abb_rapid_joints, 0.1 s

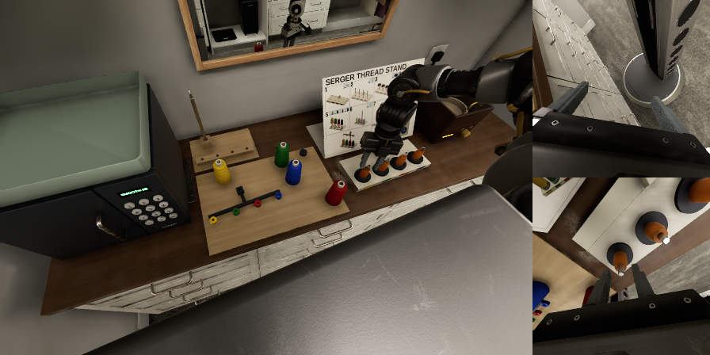R joints 87 66 -118 89 -65 7 -36, 403 -529 995, -15 9 -99, -52 -85 0, 37. L joints -32 38 -7 125 -73 -20 134, 123 201 909, -9 -66 -75, -57 65 -51, 110. Torso joints 938. Base. Head -22 57. Camera 115 -26 1620, 50 -20 -84, -37 -93 0
T_ROB_R: MoveAbsJ [86.5,66.1,-117.9,88.9,-64.7,7.0,-36.0], vmax, fine, tool0;
T_ROB_R: g_MoveTo 37.0;
T_ROB_L: MoveAbsJ [-31.6,38.3,-6.8,124.5,-72.6,-20.1,134.0], vmax, fine, tool0;
T_ROB_L: g_MoveTo 110.0;
Set_torso [938.0];
Set_base [0.0,0.0,0.0];
Set_head [-22.0,57.1];

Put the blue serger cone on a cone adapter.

T_ROB_R: MoveAbsJ [92.6,66.3,-118.0,95.1,-69.0,6.7,-30.6], vmax, fine, tool0;
T_ROB_L: MoveAbsJ [-31.5,38.4,-6.8,124.6,-72.7,-20.0,134.2], vmax, fine, tool0;
Set_head [-21.8,57.1];
